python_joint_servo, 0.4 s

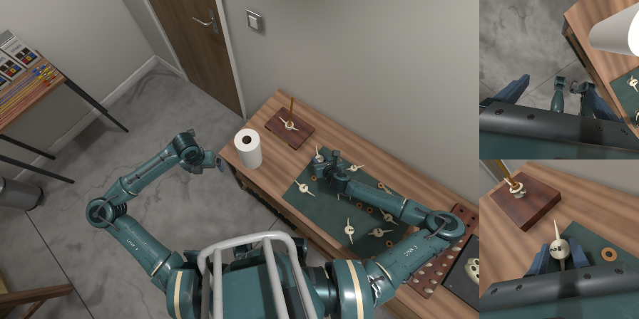R joints 84 61 -109 115 -155 43 77, 534 -239 35, 73 15 -67, 19 -98 -2, 39. L joints 118 50 -98 106 111 -98 57, 418 214 252, 0 0 -100, 0 -100 0, 110. Torso joints 250. Base. Camera 146 -31 1032, 36 14 -92, 3 -99 -14
right.servo_j([1.461, 1.073, -1.908, 2.010, -2.698, 0.754, 1.339])
right.gripper.move(0.039)
left.servo_j([2.062, 0.866, -1.703, 1.855, 1.944, -1.715, 0.996])
left.gripper.move(0.110)
torso.move(0.250)
base.move(0.000, 0.000, 0.000)

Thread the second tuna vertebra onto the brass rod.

right.servo_j([1.465, 1.074, -1.909, 2.007, -2.682, 0.749, 1.332])
right.gripper.move(0.033)
